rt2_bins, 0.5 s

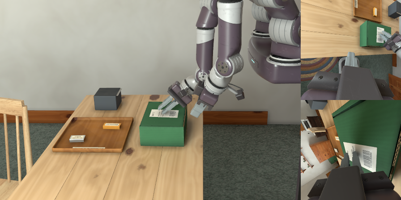R 491 -17 888, 74 -3 -67, -67 3 -74, 13. L 360 288 1003, 43 -36 -83, -20 -93 30, 0. Base. Camera 373 1487 1520, 10 -93 -36, -99 -9 -5

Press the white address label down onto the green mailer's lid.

0 99 129 132 128 128 128 216 128 128 128 128 128 128 254 128 128 128
